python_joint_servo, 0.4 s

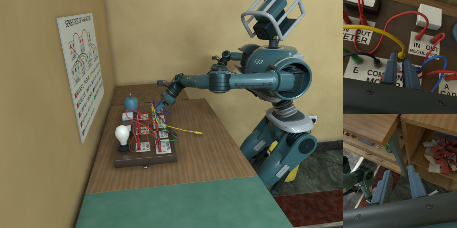R joints 101 142 -99 112 123 -74 -72, 190 -517 82, 57 41 -71, 59 -81 1, 28. L joints 95 7 -104 80 52 -69 85, 619 -21 87, 70 1 -71, 0 -100 -1, 11. Torso joints 320. Base. Camera 645 1257 595, -8 -92 -38, -99 11 -5
right.servo_j([1.767, 2.487, -1.729, 1.949, 2.138, -1.294, -1.255])
right.gripper.move(0.028)
left.servo_j([1.656, 0.129, -1.814, 1.394, 0.901, -1.198, 1.485])
left.gripper.move(0.011)
torso.move(0.320)
base.move(0.000, 0.000, 0.000)

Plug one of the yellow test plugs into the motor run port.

left.servo_j([1.631, 0.122, -1.824, 1.383, 0.876, -1.189, 1.496])
left.gripper.move(0.000)
